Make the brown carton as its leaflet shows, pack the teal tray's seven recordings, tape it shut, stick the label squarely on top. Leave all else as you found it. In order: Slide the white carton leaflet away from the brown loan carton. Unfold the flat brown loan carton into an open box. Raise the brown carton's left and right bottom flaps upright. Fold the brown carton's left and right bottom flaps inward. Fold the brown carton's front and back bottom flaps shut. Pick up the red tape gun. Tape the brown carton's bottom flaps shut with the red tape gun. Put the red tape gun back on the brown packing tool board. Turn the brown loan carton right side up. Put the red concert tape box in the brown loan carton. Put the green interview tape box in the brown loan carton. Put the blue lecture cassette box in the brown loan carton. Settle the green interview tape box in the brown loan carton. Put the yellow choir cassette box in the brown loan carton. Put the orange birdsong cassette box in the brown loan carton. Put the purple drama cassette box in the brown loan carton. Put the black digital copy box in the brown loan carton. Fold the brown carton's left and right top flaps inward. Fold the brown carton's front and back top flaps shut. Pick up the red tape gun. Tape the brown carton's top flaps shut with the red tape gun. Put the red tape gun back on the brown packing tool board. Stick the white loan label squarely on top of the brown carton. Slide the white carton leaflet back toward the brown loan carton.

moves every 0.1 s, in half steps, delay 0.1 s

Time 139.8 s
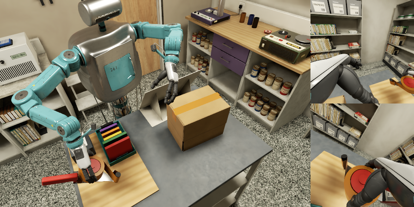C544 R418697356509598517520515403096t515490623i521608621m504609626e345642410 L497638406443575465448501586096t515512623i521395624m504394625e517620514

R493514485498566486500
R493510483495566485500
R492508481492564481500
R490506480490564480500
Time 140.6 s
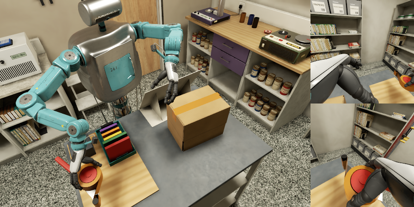C544 R415701347539590483438513423096t515490623i521608621m504609626e348647410 L497638406443575465448501586096t515512623i521395624m504394625e517620514

R492498488487536485500
hold
hold
Rt500530502i500487503
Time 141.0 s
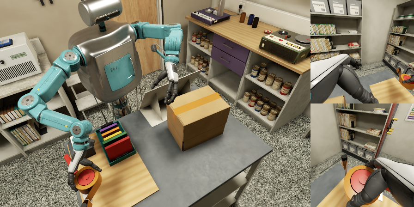C544 R414701344542585468424514436096t515490623i521608621m504609626e349648409 L497638406443575465448501586096t515512623i521395624m504394625e517620514

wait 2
R501496502
R503496503
R503496503502500501500
hold
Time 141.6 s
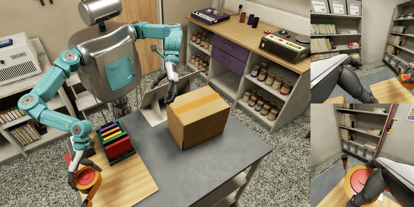C544 R415701345542585468424514436096t515490623i521608621m504609626e349648409 L497638406443575465448501586096t515512623i521395624m504394625e517620514

hold
hold
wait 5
R500534500501500502500
R501572502501500504500
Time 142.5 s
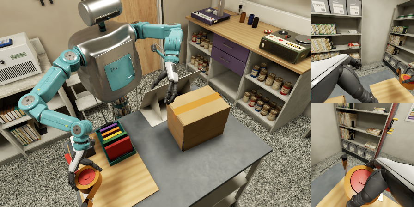C544 R415701345542585469424514436096t515490623i521608621m504609626e349648409 L497638406443575465448501586096t515512623i521395624m504394625e517620514

R501594504
R503590503501500504500
R503588503501500504500
R501584504501500504500e526534505
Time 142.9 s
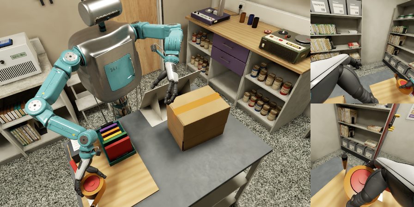C544 R415720345540587470424513436096t515490623i521608621m504609626e353655409 L497638406443575465448501586096t515512623i521395624m504394625e517620514

R499564504e521522502
R501538502501500502500
R501516502
Rt498530502
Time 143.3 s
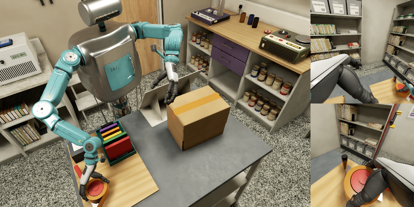C544 R415732345539587471424512436096t515490623i520608621m504609626e358661410 L497638406443575465448501586096t515512623i521395624m504394625e517620514

hold
hold
R500498500t499515503i501494502m500486502
Rt501500500i500500501m500500501
Rt500499500i500501499m500501499
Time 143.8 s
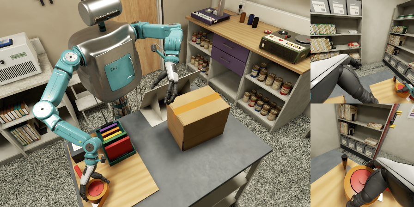C544 R415733346539587471424512437096t515489623i521608621m504609626e358661410 L497638406443575465448501586096t515512623i521395624m504394625e517620514

Rt500499500i500501499m500502499
Rt500499500i500502498m500502498
Rt500499500i500503498m500503498
Rt500493497i500512493m500507495
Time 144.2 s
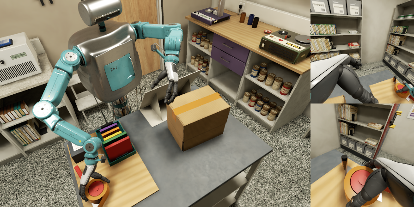C544 R415732346539587471424512436096t515487623i521610619m504612625e358661410 L497638406443575465448501586096t515512623i521395624m504394625e517620514

Rt500487493i500517489m500511491
Rt499485491i500514490
Rt499490494i500508494m501505495
Rt498496497i500503499
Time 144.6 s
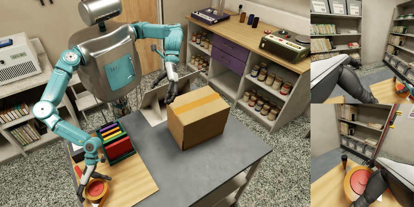C544 R415732346538587471424512437096t515473615i521627609m503622616e358661410 L497638406443575465448501586096t515512623i521395624m504394625e517620514

Rt501499498i500500501
Rt501500499i500497503
Ri500496504
Ri500496504
Ri500496503
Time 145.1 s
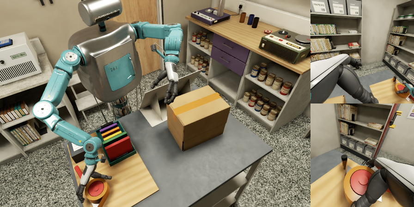C544 R415733346538588471424512437096t515471613i521626611m504623615e358661410 L497638406443575465448501586096t515512623i521395624m504394625e517620514

hold
hold
R496478501
R491440505
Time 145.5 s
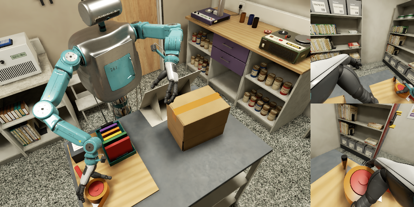C544 R415732346538588471424512436096t515472613i521622613m504623615e358661410 L497638406443575465448501586096t515512623i521395624m504394625e517620514

R490408507
R490398509
R494398506
R499398504
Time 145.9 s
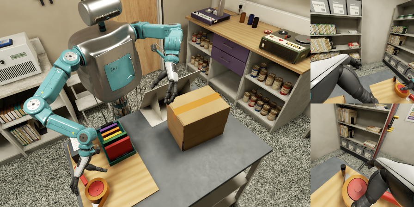C544 R413714347538587470424512437096t515472613i521622613m504623615e352654410 L497637406443575465448501586096t515512623i521395624m504394625e517620514

R505398503
R504398501e493466496
R504422501e498468494
R502460499e498486499
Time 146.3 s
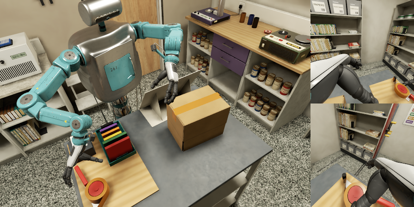C544 R414693348539587470424512437096t515472613i521622613m504623615e349647409 L497637406443575465448501586096t515512623i521395624m504394625e517620514

Re500500500
hold
hold
hold
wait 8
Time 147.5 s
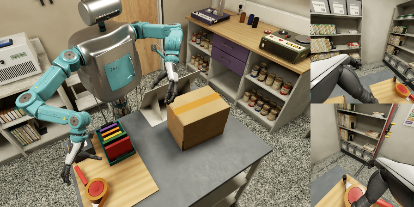C544 R414690348538587471424512436096t515472613i521622613m504623615e349645409 L497638406443575465448501586096t515512623i521395624m504394625e517620514

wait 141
R516472518490482501500t500502501i501496503m500495503 L520508519496504493500t500490502i500504501m500504500
R531446534480462502500t500506504i501490507m500490507 L541516540492506486500t500484502i500509501m500510500
R540430542474454504500t500510506i500487508m500487508 L551520551488508483500t500483501i500513501m500512500
R540430542476454505500i500487508m500487507 L551520551488508483500t500488500i500512500m500512500
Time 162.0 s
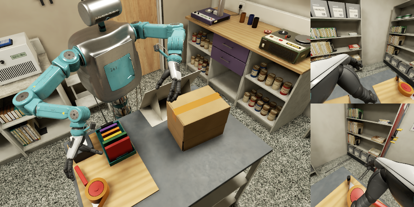C544 R418683352543585470436505424096t515475616i521616618m504616620e346644410 L503640411447577464451507587083t515500625i521402626m504401625e521622519

R539432540476454505500t500506504i500488506m500487504 L550520548488508483500t500489500i500511500m500512500
R539434538476452503500t500505503i500488503m500488502 L550520548490508482500i500511500m500512500
R539432540476452503500t500505503i500489502m500489501 L549520550491510484500t500492500i500511500m500512500e528518558
R539432540476452503500t500508503i500490500m500488500 L549520550489510485500i500504500m500505500e525518555
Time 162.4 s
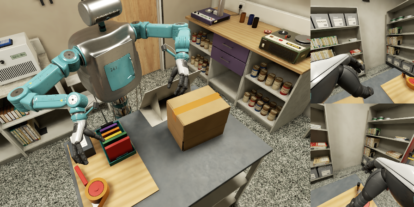C544 R427669360550581470464488407096t515484621i521599626m504600625e341640412 L513644421455580460458520588055t515488625i521417626m504416625e529626531

R539432540476452503500t500512503i500489500m500489500 L550520548489508485500i500505500m500505500
R539434538478454503500t500512502i500490500m500489500 L550522548490508482500t500501500i500502500m500501500
R539438538478454503500t500510501i500489500m500488500 L550520548490508482500t500496499i500505499m500502499
R537444539476454503500t500511500i500489500m500488500 L551520549488508483500t500501500i500501500m500501500
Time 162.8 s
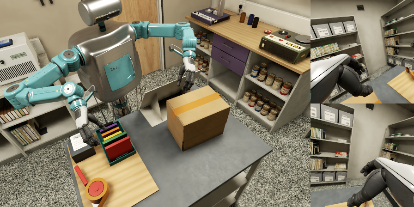C544 R435655369557578475497471404074t515497625i521586626m505585626e337636414 L524648431463582457467532589047t515484624i521423626m504422625e534631543

R539458540476452503500t500510500i500489500m500488500 L551520549489508485500t500495500i500504500m500502500
R539474540476452503500t500510500i500488500m500487500 L550522548491508484500t500500501i500499500
R539494538476452503500t500510500i500487500m500487500 L548522548490510482500
R539510538476454503500t500510500i500487500m500487500 L548522548488510483500t500501500
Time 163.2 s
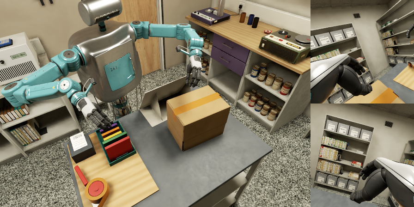C544 R444647377562576481529455415046t515509625i521571626m505569626e335635415 L535653441470583452476542588042t515482625i521425625m504424625e536637554

R541522538476454505500t500510500i500493500m500494500 L551522549488508483500e501528544
R541526538476454503500t500512499i500493499m500495499 L551522549488508483500e500524540
R541528538478452503500t500513499 L550522548490508482500
R539528538478452504500t500513500i500497500 L550522548490508482500
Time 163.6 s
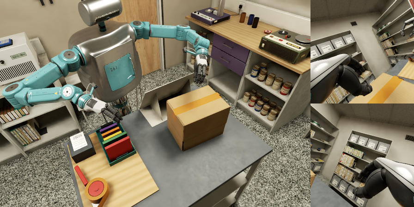C544 R452652386565576489556444439022t515523624i521560625m505560625e335636415 L545657451478582447487552585043t515482625i521424625m504424625e536643563

R541528538476452505500t500506500i500499500 L551522549488508483500
R541528538476454503500t501507498i500493498m500497499e528500483 L551522549489508485500
R538524536478458503500t500502500i500499500m499500500e530492482 L544520543491508484500
R532520530480462502500t500503500i500499500m499500500 L539518538492508486500
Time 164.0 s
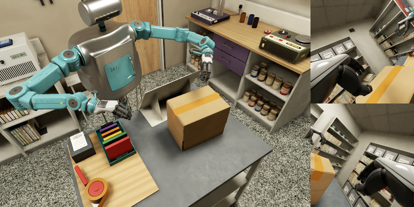C544 R461657394564577499573438470008t516534623i521555624m505557625e340638412 L556661461484580442499559581043t515482625i521424625m504424625e535649570

R530522529480464504500t501511497i499495498m500497499 L539516538492506486500
R535524531478462504500t500501500i500502500m500501500e539526484 L541518540492506486500
R535522533480462504500i500504501e546542486 L541518538492506486500
R522514523488474502500t499496502m500502501e529528491 L526512523
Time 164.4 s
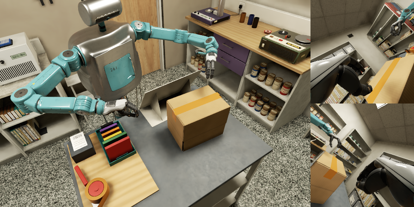C544 R467662400562579504579438499003t516538623i521555624m504557624e347639409 L564665469489577437509563577043t515482625i521424625m504424625e534654573

Re508508498 L509504508499502496500
hold
hold
hold
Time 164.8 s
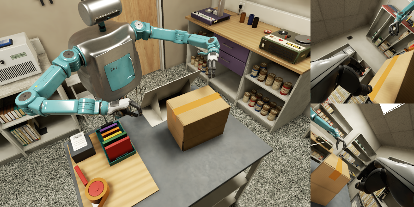C544 R469663402561579506578438508008t515535624i521558625m504558625e351642408 L566666471491577436512564576043t515482625i521424625m504424625e533655574

hold
hold
L500500500
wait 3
B501505498
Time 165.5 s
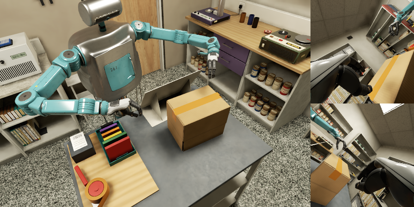C544 R469663402561579506579439508008t515535624i521558625m504558625e351642408 L567666471491577437512564576043t515482625i521424625m504424625e533655573

B503516493
L505502503 B506529486
B509542481
B511552476
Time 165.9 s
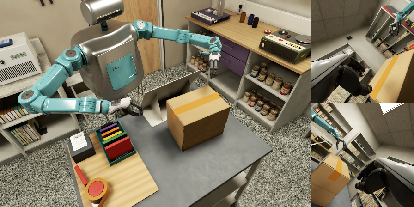C544 R471663404562579505578438506008t515535624i521558625m504558625e353642413 L570666471490577437513564576043t515482625i521424625m504424625e540655574

B512557474
B512557473
B512553475
B510546478
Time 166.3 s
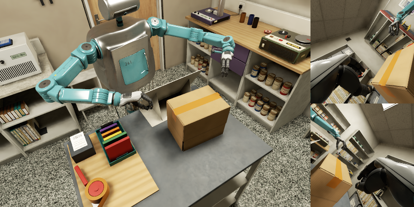C544 R483663414561579500579439500008t515535624i521558625m504558625e365642430 L587666472485577438519564574043t515482625i521424625m504424625e563655578

B508536483
B505522489
hold
hold
